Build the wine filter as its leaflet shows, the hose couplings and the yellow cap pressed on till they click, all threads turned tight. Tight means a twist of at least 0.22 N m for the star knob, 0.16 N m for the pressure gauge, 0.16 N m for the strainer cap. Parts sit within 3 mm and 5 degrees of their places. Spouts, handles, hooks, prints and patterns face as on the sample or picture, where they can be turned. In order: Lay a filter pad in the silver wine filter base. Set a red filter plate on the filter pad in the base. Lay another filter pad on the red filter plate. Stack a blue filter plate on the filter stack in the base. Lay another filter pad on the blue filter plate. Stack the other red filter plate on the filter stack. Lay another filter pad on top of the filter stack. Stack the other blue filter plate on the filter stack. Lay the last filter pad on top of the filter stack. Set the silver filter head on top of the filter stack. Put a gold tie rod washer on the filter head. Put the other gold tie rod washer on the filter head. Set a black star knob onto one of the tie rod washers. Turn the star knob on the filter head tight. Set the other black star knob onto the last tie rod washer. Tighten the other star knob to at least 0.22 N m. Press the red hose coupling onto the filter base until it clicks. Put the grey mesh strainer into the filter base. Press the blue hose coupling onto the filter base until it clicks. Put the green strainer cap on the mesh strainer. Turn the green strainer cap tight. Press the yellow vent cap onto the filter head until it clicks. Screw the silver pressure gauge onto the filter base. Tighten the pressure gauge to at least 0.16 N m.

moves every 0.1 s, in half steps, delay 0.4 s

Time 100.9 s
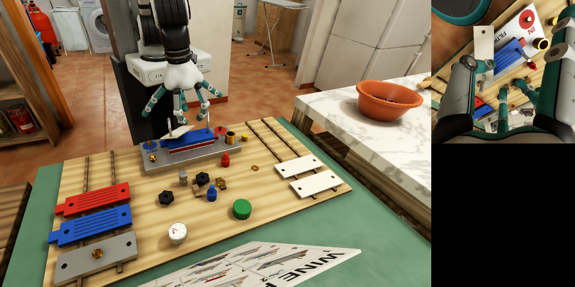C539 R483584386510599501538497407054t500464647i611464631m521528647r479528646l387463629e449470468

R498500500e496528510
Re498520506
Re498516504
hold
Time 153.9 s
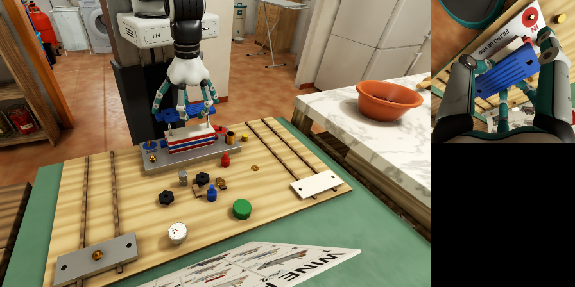C539 R484582385500600500538500407053t500464646i589471645m520528646r480528646l410471645e463435438

R498520502
R498512502
Rr502482494
hold
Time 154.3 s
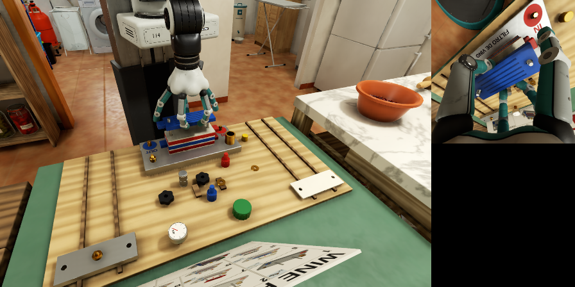C539 R484589385500600500537500407053t500464646i589471645m520528646r481528646l410471645e465438433

hold
R498502500
R498508500
R498516500
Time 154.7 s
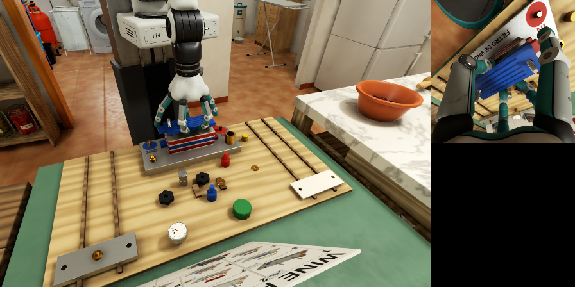C539 R484592385500600500537500407053t500464646i589471645m520528646r481528646l410471645e466440431

R498520500
R498516502
R498508502
R498504502m498481494r501482494
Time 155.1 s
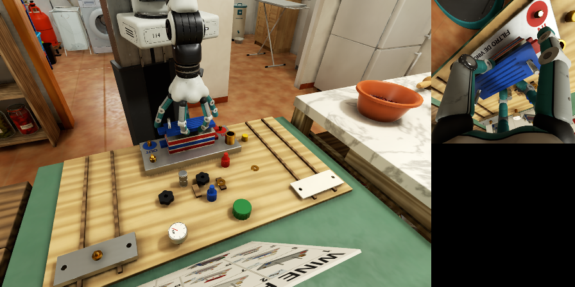C539 R484594385500600500537500407053t500464646i589471645m520528646r480528646l410471645e466440430

hold
hold
Rt500518493m495488496r504489496
R500498500500498500500t500506498m500495499r500495499
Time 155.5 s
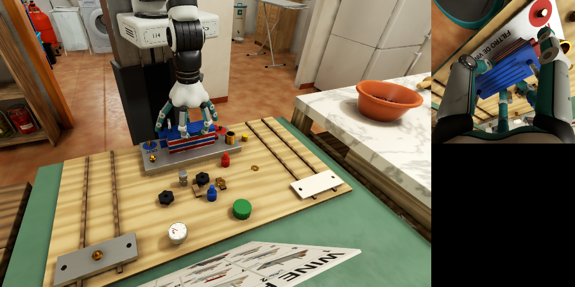C539 R484597385500600500537500407053t500464646i589471645m520528646r480528646l410471645e467443427

Rt500499500m501500500r499500500
Rm501500500r499500500
R498496502m501500500r499501500
R498488502500502500500t500500499m501501500
R498470500t500498500m502502500r498502500
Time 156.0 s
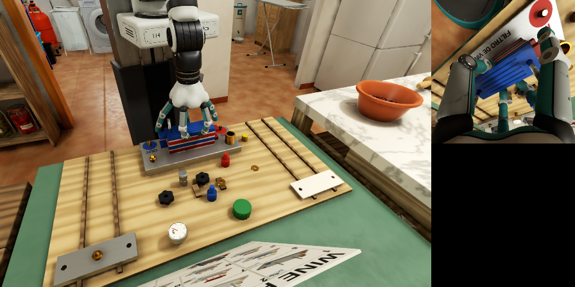C539 R484597385500600500538500408055t500463647i589471645m520528647r480528646l410471645e467443427

R500450500m503502499
R512430496i508497496m502502500r498502500l492498496
R530420491i513495492r498502500l485495491
R555426480i516494489m501502500l484495490
R577440471i514495490l486495490
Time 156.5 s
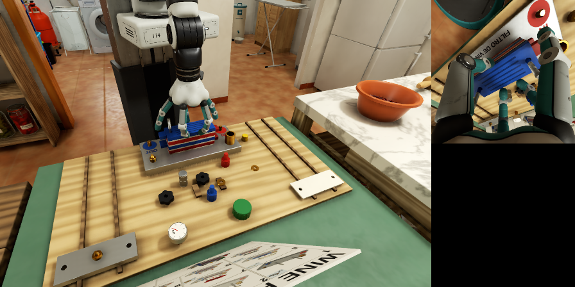C539 R484594385500600500537500407059t500461646i589471645m521530647r479530646l410471645e467441429

R591462464i511497492l491497493
R597482462i506498494l494498495
R599498462i503499497
R599508462500500498500i503499497
